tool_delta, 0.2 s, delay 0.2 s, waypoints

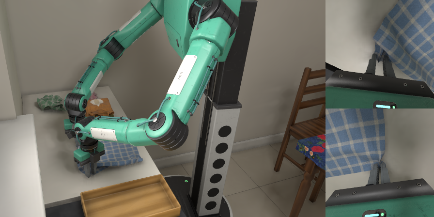R -318 840 1146, 0 100 0, -94 0 -33, 6. L -229 840 958, 1 100 0, 67 0 74, 17. Base. Camera 1633, 3 49 87, 100 -7 0

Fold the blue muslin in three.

R500500503500500498498 L499500503499500501497 B500500500
